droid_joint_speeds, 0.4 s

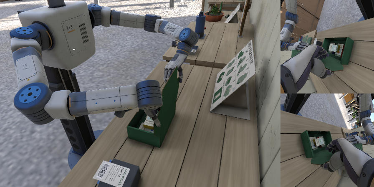R joints 70 40 -69 71 112 -84 -107, 593 -190 193, 24 18 -95, -61 79 -1, 52, tips 15 13 124, 21 80 125, 4 80 125, -13 81 121, -27 82 110. L joints 75 31 -78 72 114 -75 -99, 593 83 191, 24 -19 -95, 62 79 0, 52, tips 15 -13 124, 21 -80 125, 4 -80 125, -12 -81 122, -27 -83 109. Torso joints 740. Base. Camera 793 -682 688, -38 72 -58, 91 41 -7

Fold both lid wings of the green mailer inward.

[-0.08, 0.36, -0.11, 0.78, -0.33, 0.86, 1.22, 0.46, 0.000, 0.000, 0.000, 0.000, 0.000, 0.000, 0.000, 0.000, 0.000, 0.000, 0.000, 0.000, 0.000, 0.000, 0.000, 0.01, 0.30, -0.16, 0.77, -0.56, 0.82, 1.41, 0.46, -0.001, -0.002, 0.002, 0.000, 0.000, 0.000, 0.000, 0.000, 0.000, 0.000, 0.000, 0.000, -0.002, -0.001, 0.002, -0.001, 0.000, 0.000, 0.000]
